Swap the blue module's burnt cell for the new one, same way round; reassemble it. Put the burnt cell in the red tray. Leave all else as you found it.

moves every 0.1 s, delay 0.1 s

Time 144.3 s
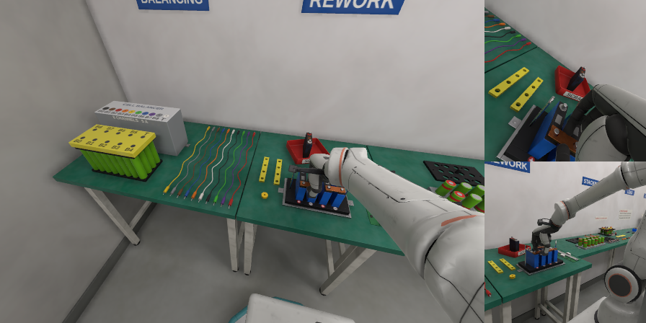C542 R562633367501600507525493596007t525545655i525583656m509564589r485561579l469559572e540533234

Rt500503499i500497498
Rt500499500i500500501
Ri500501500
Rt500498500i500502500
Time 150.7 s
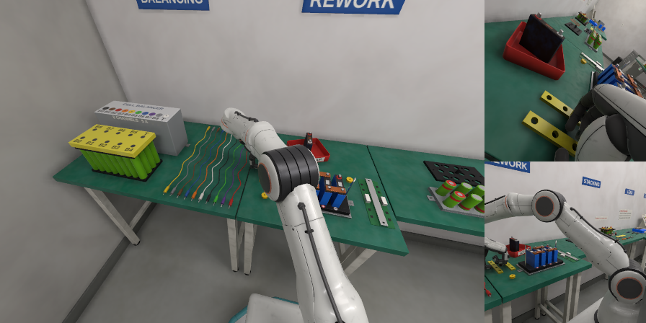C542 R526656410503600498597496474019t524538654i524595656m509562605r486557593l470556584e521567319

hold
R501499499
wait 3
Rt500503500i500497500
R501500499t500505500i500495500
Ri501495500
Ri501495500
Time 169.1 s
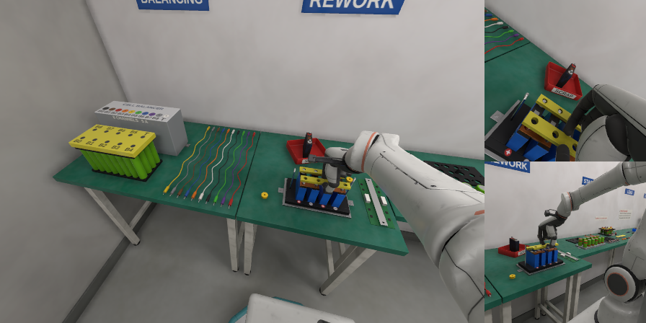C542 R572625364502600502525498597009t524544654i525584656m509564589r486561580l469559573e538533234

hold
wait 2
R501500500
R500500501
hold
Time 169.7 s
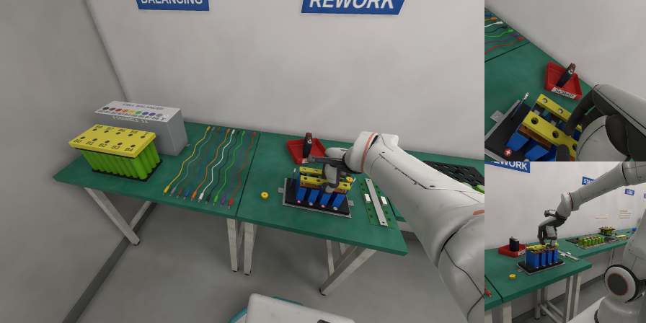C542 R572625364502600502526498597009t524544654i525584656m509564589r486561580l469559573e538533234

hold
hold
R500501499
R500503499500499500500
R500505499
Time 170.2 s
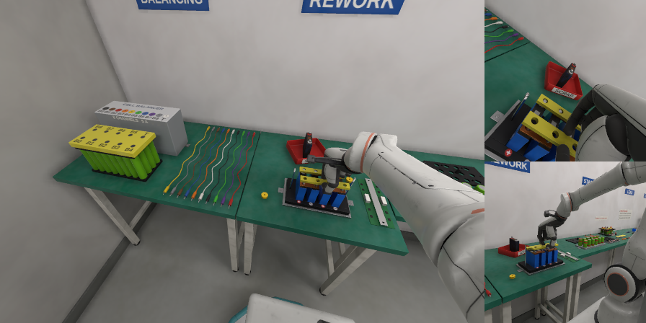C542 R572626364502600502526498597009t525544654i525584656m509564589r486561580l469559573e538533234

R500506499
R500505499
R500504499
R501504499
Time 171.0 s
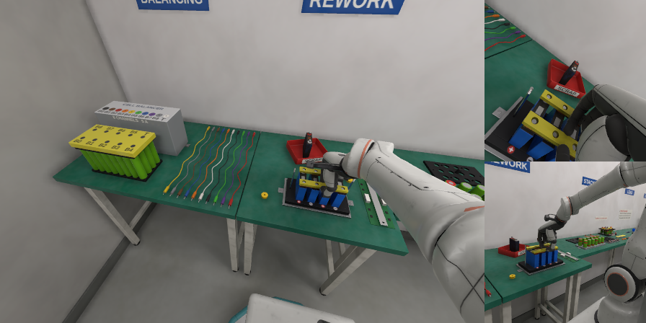C542 R572630364502600502525498597009t524544654i525584656m509564589r486561580l469559573e538533236

hold
Rt500504499i501496499
Rt500501500i500499500
Rt500499500i500501500
Rt500498500i500502500
Rt500498500
Rt500497500i500502500
Rt500493500i499508500m500499505r500498503l501498503
Rt500496500m500498510r500499505l500499505
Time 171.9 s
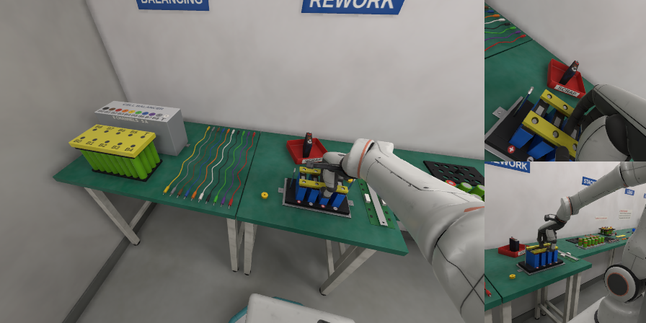C542 R572630364502600502525498597014t524541655i525587656m509564589r486561580l469559573e538533236

Ri499506500m500497511r500496507l501496506
Rt500501500m500500508r500498508l501498507
Rm500500506r500499507l501499506
hold
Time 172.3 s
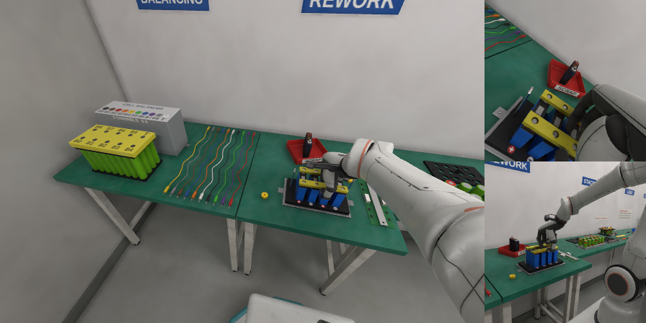C542 R572630364502600502525498597019t524538655i524595656m509562602r486557589l470555581e538533236

Rr500500503l500500502
hold
Rm499500501
Rl501500501
Rm500500501
R501496499
R501489499
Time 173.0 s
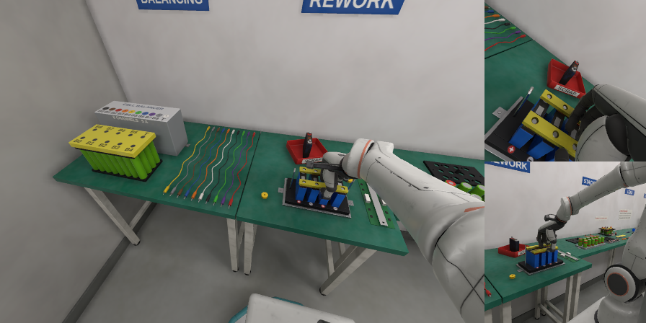C542 R572630364502600502525498597019t524538655i524595657m509562605r486557593l470555585e538533236

R504484500500503500500
R511485500500508500500
R519487501500514500500
R527488501500521500500
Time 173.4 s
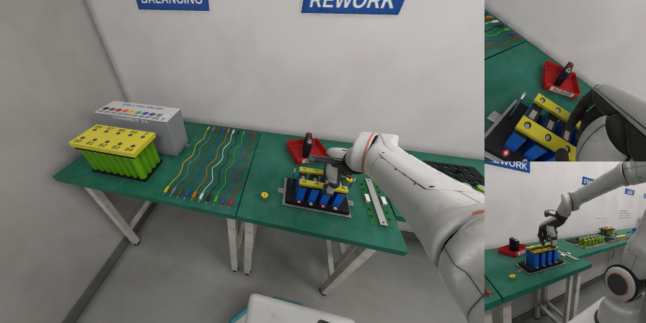C542 R574625364502600502530498595019t524538655i524595657m509562606r486557594l470555585e538533234

R533489502499526500500
R538489502499530500500
R541491503499531500500
R542494503499531499500
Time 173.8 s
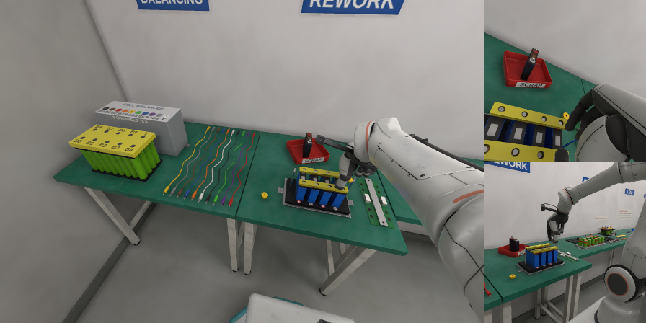C542 R587620364501600501563499578019t524538655i524595657m509562606r486557594l470555585e539532239

R543497503499531498500
R543499502499531498500
R544503502499532499500
R542508502499531499500
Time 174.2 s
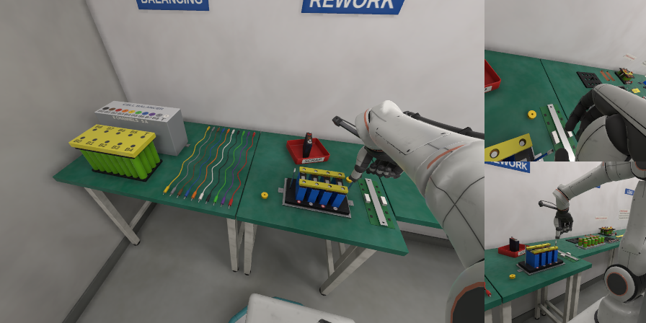C542 R606618365501600500591499541019t524538655i524595657m509562606r486557594l470555585e543531252

R542515503499531499500
R540523502499531499500
R534532502499527499500
R525539501500518499500
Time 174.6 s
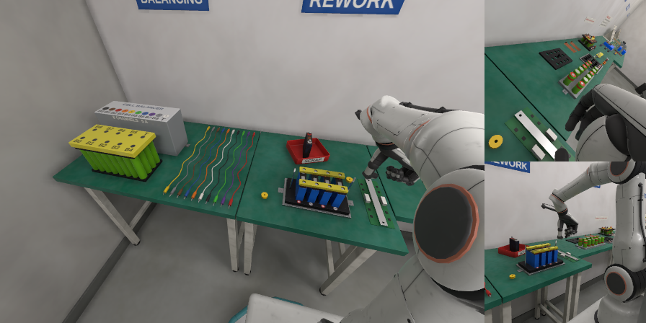C542 R624624366500600500600500495019t524538655i524595657m509562606r486557594l470555585e551533270

R515540500500509499500
R507533499
R502521499
R500509498
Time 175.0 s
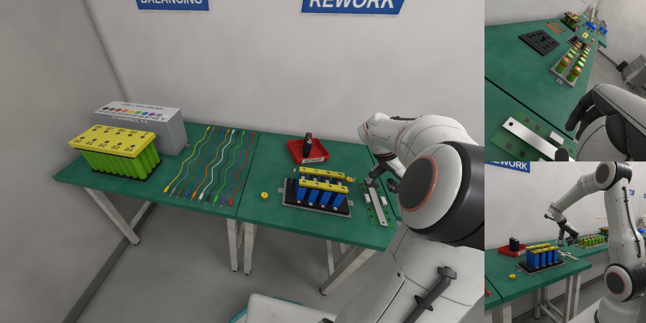C542 R631640367500600499597500478019t524538655i524595657m509562606r486557594l470555585e557538282

hold
hold
hold
hold
hold
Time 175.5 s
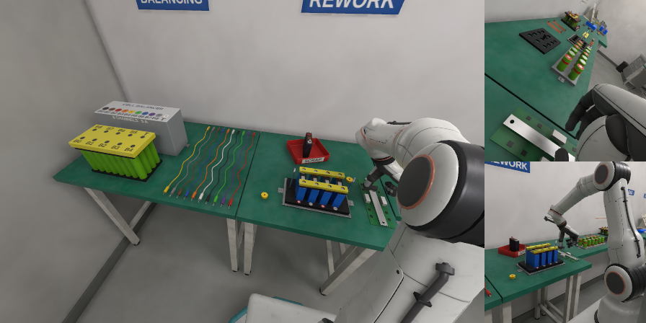C542 R631642367501600499598499478019t524538655i524595657m509562606r486557594l470555585e557538282

Rt500498503i500503504m500500503
Rt500486515i498518517m499502522
Rt500469522i501538521m498527554
Rt501454516i505540514m499561565
Rt498462504i510530502m499574544
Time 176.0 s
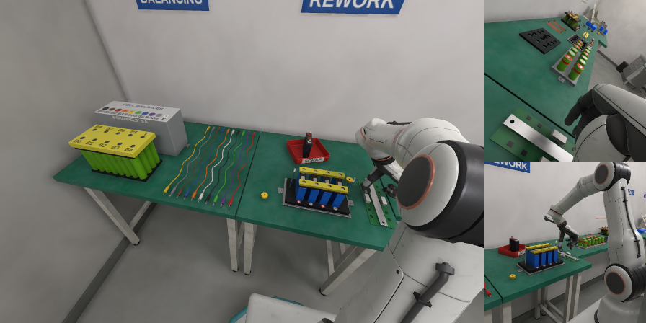C542 R631642367501600499598499478065t524514675i524627678m507575650r486557594l470555585e557538282

Rt497479498m502553515
Ri505506498m502531500
Ri502503500
hold
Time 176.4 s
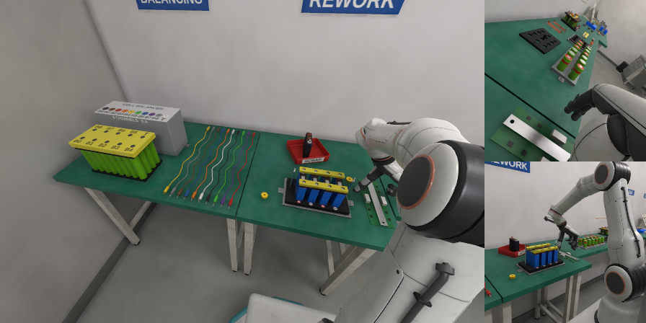C542 R631642367501600499598499478136t521484675i533648677m509646678r486557594l470555585e557538282

R499500499t500502501i500493501m500496500
R499506499t500508501i500486501m500489500
R499512498t500512501i500485501m500487500
R499516498t500513501i500487500m500487500
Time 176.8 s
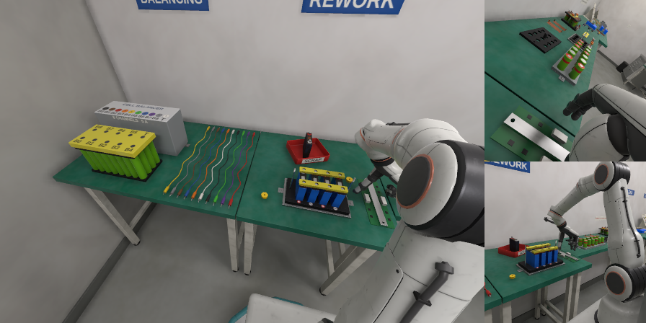C542 R631644366501600499598499478129t521489676i533637678m509641678r486557594l470555585e557538283

R499515498i500494500m500487500
R499510499i500495500m500495500
Rt500503498i500496500m500495500
Rt500508499m500497500
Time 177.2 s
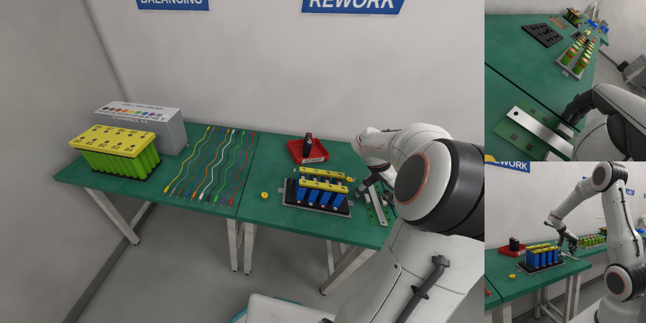C542 R631650366501600499598499478106t521500677i533627678m509628678r486557594l470555585e558539284

R500499499t500503500i500497500m500496500l500500499
Rt500501500i500498500l500501500
Rt500505500i500495500m500495500
Rt500505500i500495500m500495500
Rt500505500i500495500m500495500
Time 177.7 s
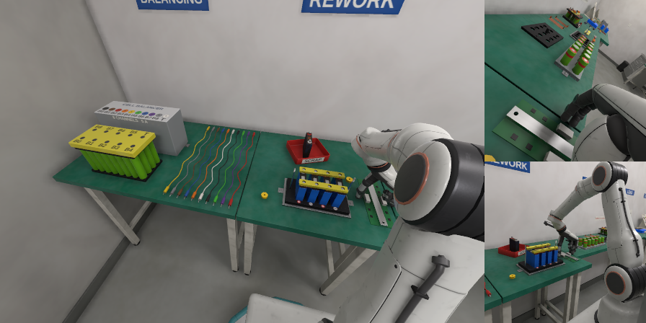C542 R631650366501600499598499478095t522506677i533622678m509623678r486557594l470556585e558539285

Rt500505500i500495500m500495500l500499500
Rt500505500i500495500m500495500
Rt500505500i500495500m500495500
Rt500505500i500495500m500495500
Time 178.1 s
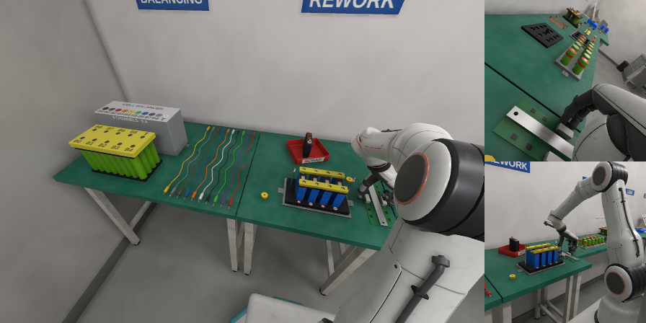C542 R631650366501600499598499478081t522513677i533616678m509616678r486557594l469555585e558539285

Rt500505500i500495500m500495500
Rt500505500i500495500m500495500
Rt500504500i500501500m501500500
Rt500506500i500498500m500498500r500500499l501500499
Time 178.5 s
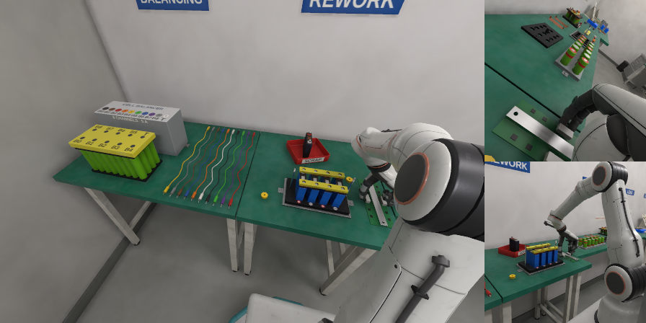C542 R631650366501600499598499478072t522518677i533611678m509611678r486557594l469555585e558539285

Rt500513499i500494499m500494499r500500496l501501496
Rt501519498i499490499m499491498
Rt501518498r500500496l501501496
Rt501519498i499489499m500490498r500500496l501501496
Rr500500496
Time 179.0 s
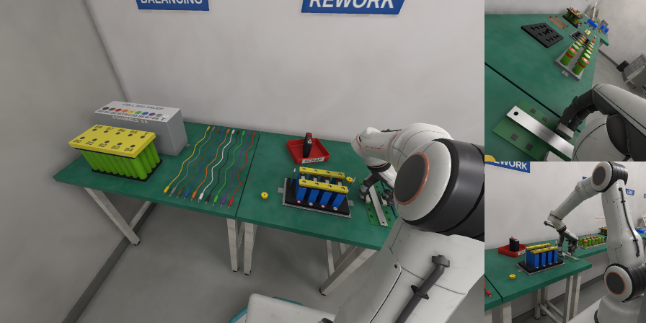C542 R631650366501600499598499478069t521520677i533610678m509610678r486557589l470556581e558539285

Rm500490498r500501496l500501497
Rr500501496l500501497
hold
Rr499501496l500501497
